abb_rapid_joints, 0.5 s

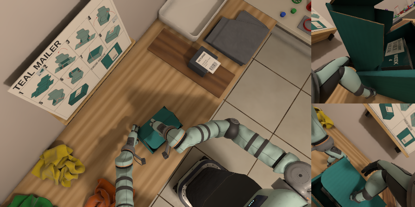R joints 75 13 -33 87 69 -130 97, 587 15 191, 0 0 -100, 100 4 0, 58, tips 12 3 104, 18 75 105, 3 74 105. L joints 96 46 -114 70 16 18 87, 653 96 50, 8 -34 -94, -68 67 -30, 57, tips 12 -5 105, 18 -74 105, 4 -74 105. Torso joints 196. Base. Camera 526 97 1197, 15 -15 -98, -69 -72 0
T_ROB_R: MoveAbsJ [75.4,13.2,-32.7,87.0,69.2,-129.8,96.6], vmax, fine, tool0;
T_ROB_R: g_MoveTo 58.5;
T_ROB_R: Set_thumb [12.5,3.4,104.4];
T_ROB_R: Set_index [17.5,74.6,105.5];
T_ROB_R: Set_middle [3.4,74.4,105.1];
T_ROB_L: MoveAbsJ [96.3,46.0,-113.8,69.8,16.3,18.2,87.0], vmax, fine, tool0;
T_ROB_L: g_MoveTo 57.1;
T_ROB_L: Set_thumb [12.3,-4.6,104.8];
T_ROB_L: Set_index [17.7,-74.5,105.4];
T_ROB_L: Set_middle [3.6,-74.1,105.1];
Set_torso [196.2];
Set_base [0.0,0.0,0.0];

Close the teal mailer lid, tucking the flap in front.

T_ROB_R: MoveAbsJ [72.3,13.8,-36.3,85.1,61.4,-120.0,92.2], vmax, fine, tool0;
T_ROB_R: g_MoveTo 45.8;
T_ROB_R: Set_thumb [13.6,5.3,104.2];
T_ROB_R: Set_index [17.4,74.4,105.7];
T_ROB_L: MoveAbsJ [96.3,45.9,-113.9,69.5,16.3,18.4,87.1], vmax, fine, tool0;
T_ROB_L: Set_thumb [12.4,-4.7,104.8];
T_ROB_L: Set_index [17.6,-75.2,105.1];
Set_base [-0.1,0.1,0.0];
